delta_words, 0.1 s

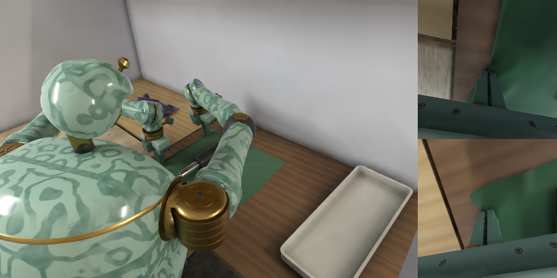R -42 616 889, 15 98 14, 70 0 -71, 3. L -215 617 717, 0 100 1, 70 1 -71, 2. Base. Camera 631, -3 59 81, 100 6 0

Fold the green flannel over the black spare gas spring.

R right 3 up 3 near 1 tipaway 0 open 2 L right 1 up 4 near 2 tipaway 0 open 2 B500500500
